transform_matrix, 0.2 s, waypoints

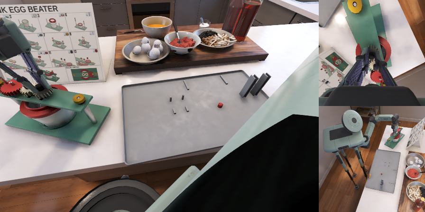R 651 22 168, 0 0 -100, -33 95 0, 15. Base. Head -40 50. Camera 215 -49 423, 49 -41 -77, -64 -76 0
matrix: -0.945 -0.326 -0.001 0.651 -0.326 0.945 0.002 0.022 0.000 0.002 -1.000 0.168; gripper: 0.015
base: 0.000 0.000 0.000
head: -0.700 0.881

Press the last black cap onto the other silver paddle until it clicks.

matrix: -0.946 -0.325 -0.007 0.651 -0.325 0.946 0.011 0.022 0.003 0.013 -1.000 0.160; gripper: 0.000
